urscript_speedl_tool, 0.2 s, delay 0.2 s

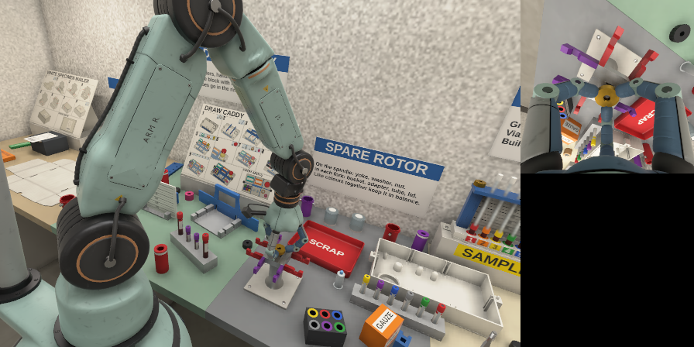R 89 507 580, -1 100 -1, 47 1 88, 28, tips 0 -22 131, 19 10 131, -19 10 131. Base. Camera 1474, 4 44 90, 100 -8 0

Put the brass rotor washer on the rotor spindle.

speedl(in_tool([0.000, 0.001, 0.024, 0.00, 0.00, 0.00]), a=5)
rq_move(231)
set_thumb([0.000, 0.000, 0.000])
set_index([0.000, 0.000, 0.000])
set_middle([0.000, 0.000, 0.000])
set_base([0.000, 0.000, 0.00])
